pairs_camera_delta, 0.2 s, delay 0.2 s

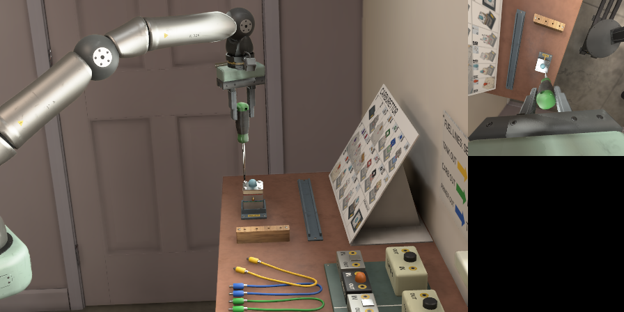R 21 -106 1936, 4 93 35, -93 16 -32, 34. Base. Camera 845, -5 -93 -35

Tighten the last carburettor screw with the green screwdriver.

position x=+2 y=+3 z=+3 rotation rx=-2.2 ry=-42.2 rz=-16.2 grip=-5 | base forward=+0 left=+0 turn_left=+0.0
